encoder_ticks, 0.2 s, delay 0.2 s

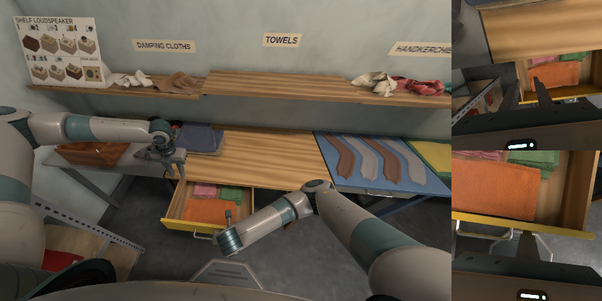R joints 51 11 -117 119 27 -92 121, 310 6 689, 26 -1 -97, -1 -100 1, 0. L joints 87 52 -108 121 78 -74 70, 497 269 892, 0 0 -100, -1 -100 0, 38. Torso joints 763. Base. Camera 133 9 1487, 67 7 -74, 10 -100 0
2628,2169,717,3400,2359,998,3428,0,3035,2644,825,3420,2931,1208,2845,38,763,0,0,2048

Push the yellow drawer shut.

2653,2170,707,3363,2309,1011,3420,0,3035,2644,825,3420,2931,1208,2844,38,763,0,0,2048
